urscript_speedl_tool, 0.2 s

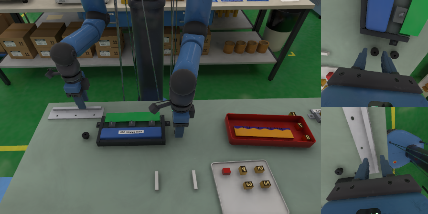R -316 583 555, -1 100 0, -2 0 100, 34. L 62 592 428, 0 100 0, -2 0 100, 42. Base. Camera 631, 0 74 67, 100 0 0

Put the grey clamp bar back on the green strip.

speedl(in_tool([-0.129, 0.000, 0.053, 0.00, 0.00, 0.00]), a=5) # right
rq_move(163) # right
speedl(in_tool([-0.001, 0.003, 0.028, 0.00, 0.00, 0.00]), a=5) # left
rq_move(141) # left
set_base([0.000, 0.000, 0.00])
